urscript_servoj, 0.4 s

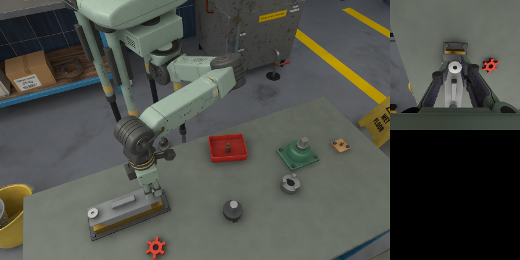R joints -5 116 84 92 64 94 -160, 590 -362 972, 0 0 -100, 95 -32 0, 26. Torso joints 598. Base. Camera 958 -509 1670, -48 43 -77, 68 73 -2
servoj([-0.0909, 2.0181, 1.4720, 1.6010, 1.1191, 1.6487, -2.7899])
rq_move(199)
set_torso([0.598])
set_base([0.000, 0.000, 0.0000])

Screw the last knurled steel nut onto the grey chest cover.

servoj([-0.0913, 2.0156, 1.4753, 1.6044, 1.1220, 1.6438, -2.7920])
rq_move(209)
set_base([0.000, 0.000, -0.0001])
